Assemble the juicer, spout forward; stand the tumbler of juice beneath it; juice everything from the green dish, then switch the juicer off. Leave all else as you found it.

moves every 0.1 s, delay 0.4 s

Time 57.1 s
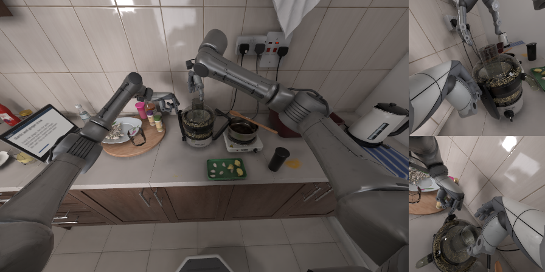C544 R490576399498600501454498589076t511505634i525597636m507597636r489598631e575559334 L462606406542591493420533449000t522453587i519448634m507453580r489456572e403585314 E497543

Li499495501
Li499496501
Rt501508502i500507499m500502500 L504499497i498492503
Rt505531502i501524494m500516500r499508500 Li498492503
R502499498t510560494i502536486m499541494r497527495 Li500499500
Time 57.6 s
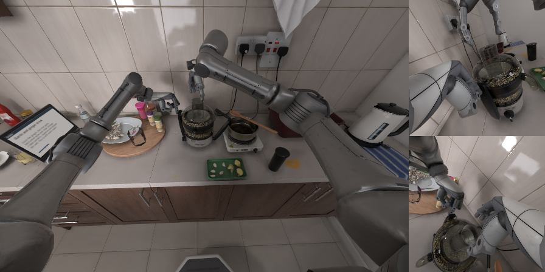C544 R491576399498600501454498589076t511505634i525597636m507597636r489598631e576559334 L462606406542591493420533449000t522453587i519448634m507453580r489456572e403585314 E497543

Rt515578476i503540479m498552485r495538489 Li500499500
Rt514566467i502530479m498546477r494539482 Li499498501
Rt508537475i501518485m499522485r495526484 Li500501500
Rt503513489i500506494m500510490r497514489 Li500499500
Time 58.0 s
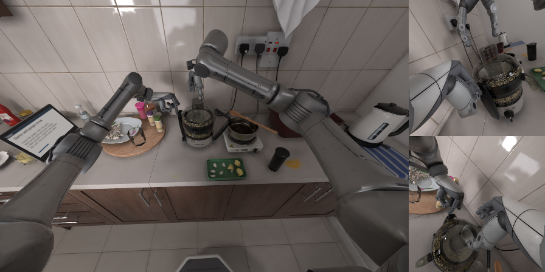C544 R491576399498600501454498589070t514525636i526614632m507609636r488604632e576559333 L462606405542591493420533449000t522453587i519448634m507453580r489456572e403585314 E497543

Rt501503496i497495505m500499500r499508493 Li500501500
Rt499492499i491464525m499463520r500486510
Rt496475495i490429529m499409512r504432519 Li500501500
Rt494455487i494417517m501398473r507398487 Li500499500
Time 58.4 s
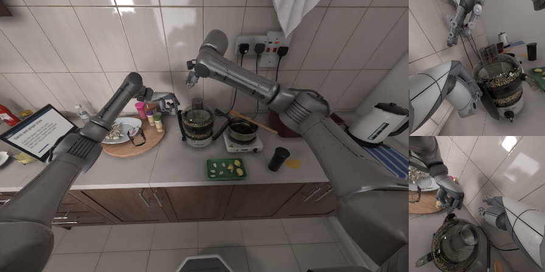C544 R491576399498600501454498589041t529599606i528652608m505661615r482649612e576559333 L462606405542591493420533449000t522453587i519452633m507453580r489456572e402585314 E497543

Rt495459485i499442502m503432450r507418450
Ri502470497m502477460r504465448
Rt499492493i501490498 Li499497501
Rt500496498i500495499m500499494r500500492
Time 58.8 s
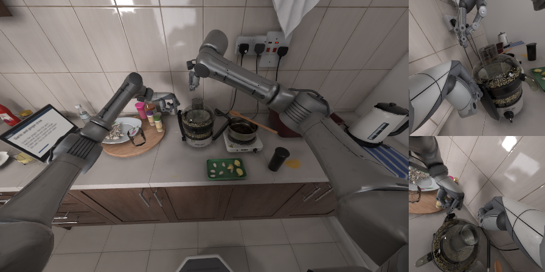C544 R491576399498600501454498589000t527583604i517600637m504590632r484602630e575559333 L462606405542590493420533449000t522453587i520455632m507453580r489456572e402585314 E497543

R502498499t500497498i500494498m500500497r500500497 Li500498501
R510492500501499502500
R522484501502498504500 Li500499500
R536479501502497506500 L502499499500500501500
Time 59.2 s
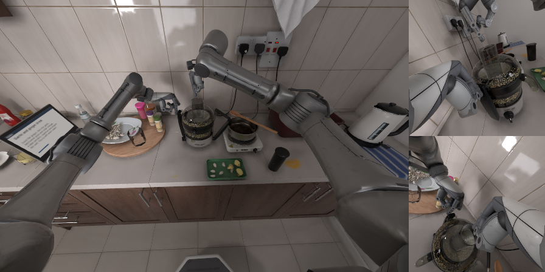C544 R491576399498600501454498589000t523551589i518557636m506547583r489544574e575559334 L462606405542590493420533449000t522453587i520455631m507453580r489456572e402585314 E497543

R547478502502497507500t500499500 Li499500500
R554486500502496507500
R556497498502496507500e546511481 Li500501500
R552514496502496508500e547520476
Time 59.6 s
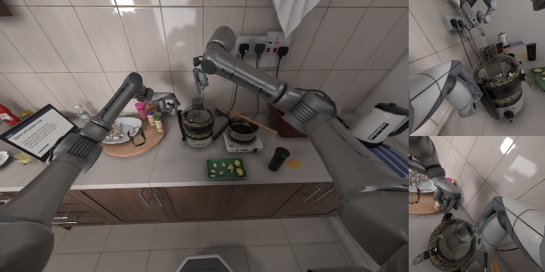C544 R496572400494600503453495588000t523548587i519551634m506547580r489544571e580559333 L462606405542590493420533449000t522453587i520454631m507453580r489456572e403585314 E497543

R547527494502495508500
R539539491502495507500 Li500501500
R531545490502496507500
R524549489501496508500
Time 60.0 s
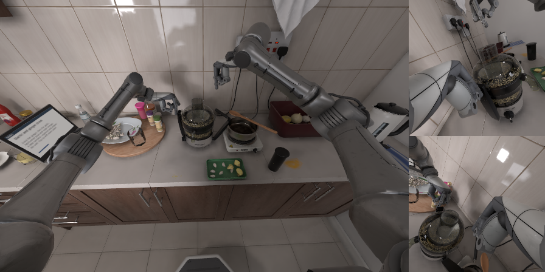C544 R518568400484598506449487585000t522548587i519551634m506547580r489544571e598561326 L462606405541591492420532449000t522453587i520456631m507453580r489456572e402585314 E497543

R520551489501496508500
R516552489502496507500
R513550489502496507500 Li500499500
R509542490502496506500
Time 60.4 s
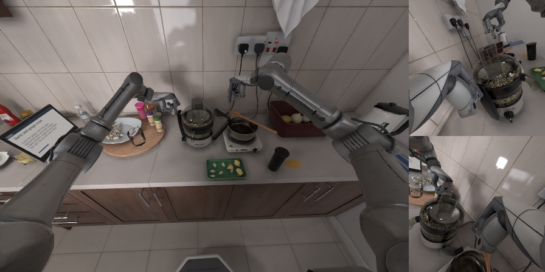C544 R532585397472596507445478581000t522548587i519551634m506547580r489544571e615574314 L462606406541591492420532449000t522453587i520456631m507453580r489456572e402584314 E497543

R506532492501497505500 Li499497501
R500516496501499503500
R495503499
R491495500 Li499497501
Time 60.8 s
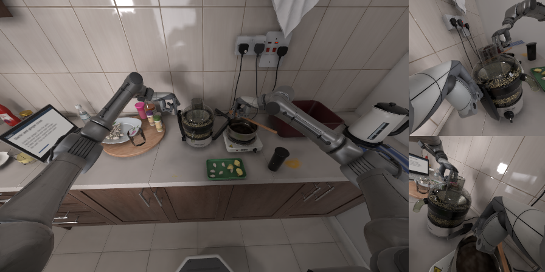C544 R539607393462592508443470577000t522548587i519551634m506547580r489544571e622589302 L462606406541591492420532449000t522453587i520457631m507453580r489456572e402584315 E497543

R489492501 Li499497501
R486491501
R484490502i500501501
R482490502 Li499498501
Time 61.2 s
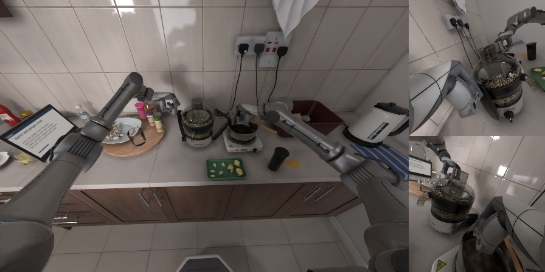C544 R538613392458590508443467575000t522548587i519551634m506547580r489544571e623595298 L462606406541591492420532449000t522453587i520456631m507453580r489456572e402584315 E497543

R482492502i500499500
R483493501 Li500499501
R485494501i500501500
R486495501
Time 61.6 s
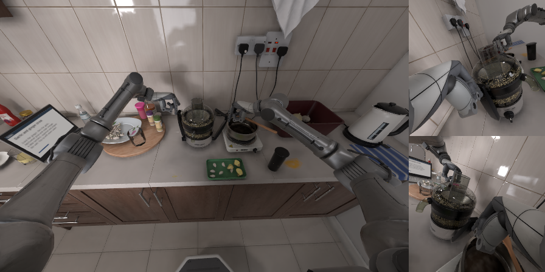C544 R532609393458590508443467575000t522548587i519552635m506547580r489544571e620594301 L462606406541591492420532449000t522453587i520456631m507453580r489456572e402584315 E497543

R487496501
R488497501i499503501 L503499498
R487497501i499503501 L506498497i499498500
R489498500 L508498496i499497501
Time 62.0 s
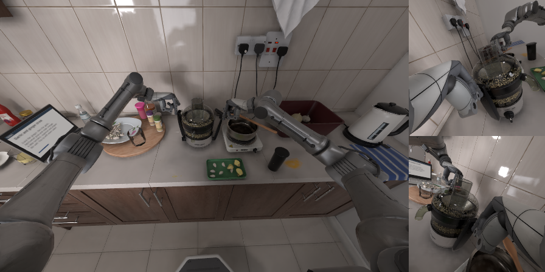C544 R526607394458591508443467575000t522547587i519551634m506547580r489544571e615594305 L462606406541591492420532449000t522453587i520456631m507453580r489456572e402584315 E497543

R489498499i499504502 L509499496
Li498492504
R494498497
L503499497
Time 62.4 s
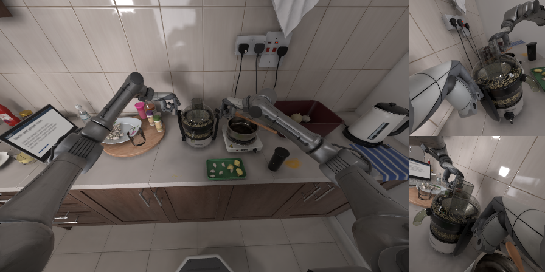C544 R521606396459591508443467576000t522547587i519548633m506547580r489544571e612595308 L463606405541591493420532449000t522453587i521459629m507453580r489456572e402585314 E497543

Ri498509503 Li498491504
Ri498511504 L502499497
R507499495i498512504 L492499498i498490504
R521500492500499499500i498513504 L479499500501500500500
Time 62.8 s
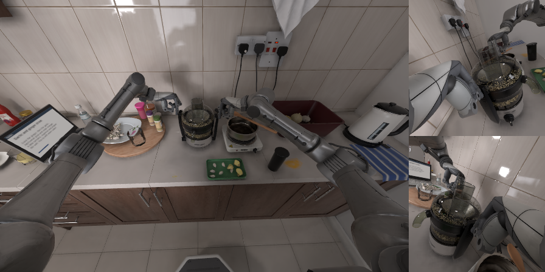C544 R520606396459591508443467576000t522547587i520545632m506547580r489544571e610595309 L464606405541591493420532449000t522453587i521459629m507453580r489456572e403585314 E497543

R526503480501497495500i499509502 L467499494504502502500i498494503
R522508464500494491500i500501500 L461500484508505503500i499498502
R516512453499491488500i500499500 L457501474511507504500
R513513449499490486500i500501500 L455501469513507504500
R512513448499490486500i500501500 L454503467514508504500
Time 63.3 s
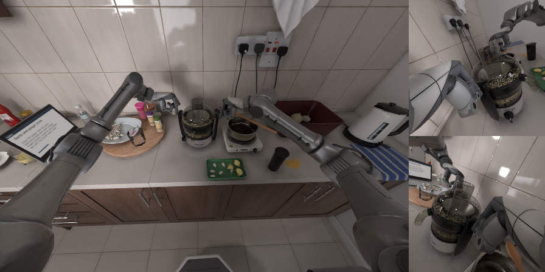C544 R524606394459591508443467575000t522547587i518553635m506547580r489544571e614594307 L461606406541591493420532450000t522453587i519451633m507453580r489456572e402584314 E497543

R511514449499490486500 L455503467513509505500
R511515449498490486500i500498500 L455503468513509505500e469504469
R511514450498490487500 L455503468513509504500e470503467
R509511458498492489500i500499500 L455504467513509504500
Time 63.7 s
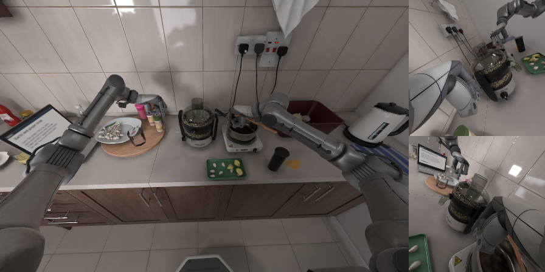C544 R532611378473596505431477568000t522547587i519552634m506547580r489544571e625591298 L443606397536593504414534461000t522453587i519450634m507453580r489456572e388588305 E497543

R506508467499494491500i500501500 L455503467513508505500
R503505480499496495500 L455504468513508505500
R501502491499498498500 L455504468513509504500
Ri500502501 L455504468513509504500
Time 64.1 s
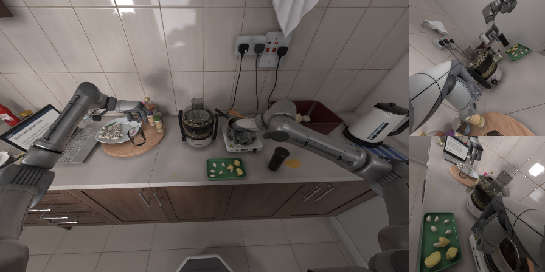C544 R538617357492600502419492558000t522547587i519551634m506547580r489544571e633586291 L424608385531593519408534479000t522453587i519450634m507453580r489456572e374591290 E497543

L455504467513509505500
L456504467513508505500
R501499499i499501500 L456504467513508505500
L455504467513509505500
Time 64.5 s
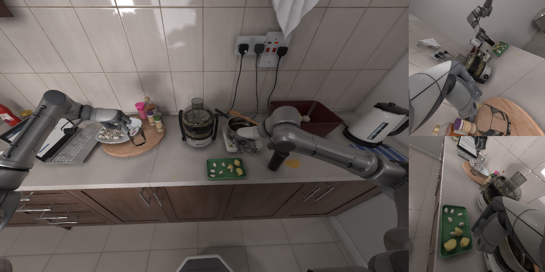C544 R540619348500600501415499553000t522547587i519549634m506547580r489544571e635585289 L405609372528590534405530497000t522453587i519450634m507453580r489456572e364593274 E497543

L455504467513509505500
L455504468513508504500e492497472
Ri500502501 L455504468513508504500
L455504468513508505500
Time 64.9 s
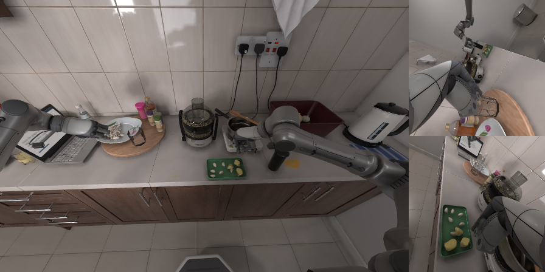C544 R540619348500600500415500553000t522547587i519551634m506547580r489544571e635585290 L386611359526583549404522514000t522453587i519450634m507453580r489456572e357593258 E497543

L457504469513508505500
L465504474511507504500
L473503480508505503500
L485502489504503502500
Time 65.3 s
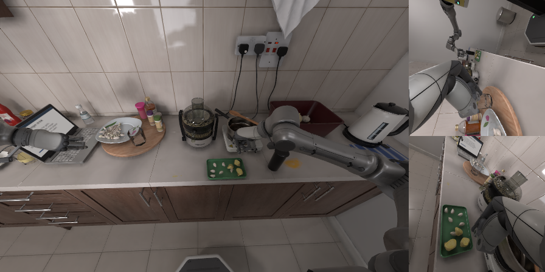C544 R540619348500600500415500553000t522547587i519549634m506547580r489544571e635585290 L367612346528574561405512529000t522453587i519450634m507453580r489456572e354593245 E497543

L495500496
hold
hold
hold
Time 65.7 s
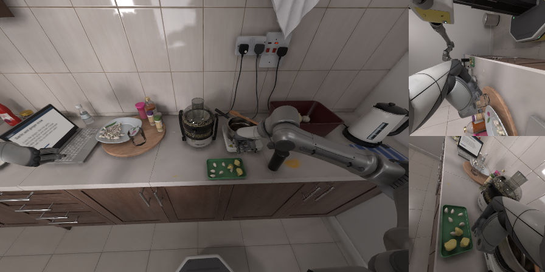C544 R540619348500600500415500553000t522547587i519551634m506547580r489544571e636585290 L352614336530565570408501539000t522453587i519450634m507453580r489456572e353593238 E497543

hold
hold
R500500499
hold
hold
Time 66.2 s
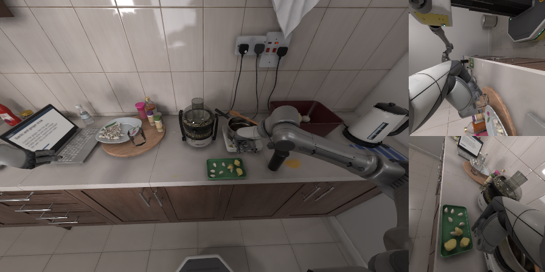C544 R540619348500600500415500553000t522547587i519551634m506547580r489544571e635585290 L350614335531564570408500540000t522453587i519450634m507453580r489456572e353593238 E497543

hold
R501499499 B500501500
B500507500
B500516500
B500526500
B500535500
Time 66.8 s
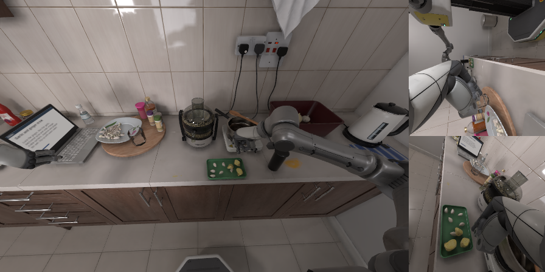C544 R539619348500600500415500553000t522547587i519551634m506547580r489544571e635585290 L350614335531564570408500540000t522453587i519450634m507453580r489456572e353593238 E497543

B500544499
B501551499
B501556499
B500560500
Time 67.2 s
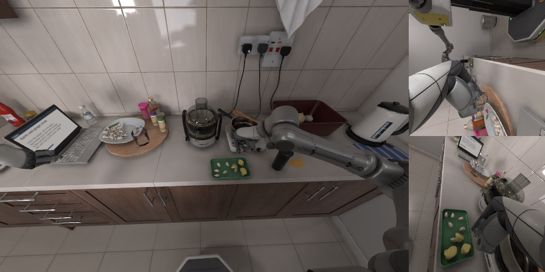C544 R539619348499600500415499553000t522547587i519551634m506547580r489544571e636585290 L350613335530565570408499540000t522453587i519450634m507453580r489456572e353593238 E497543

B500564500
B500567499
L500499498 B501567499
B500566499
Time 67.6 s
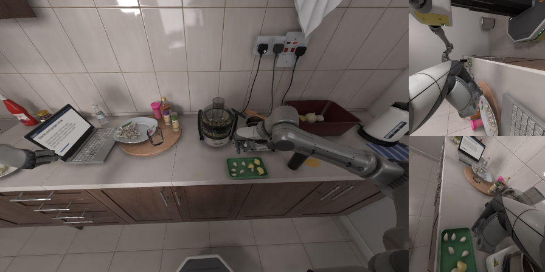C544 R539619348500600500415500553000t522547587i519551634m506547580r489544571e638585290 L350614335531564570408500540000t522453587i519450634m507453580r489456572e355593238 E497543

B500563500
B500559499
B501554499
B501548499
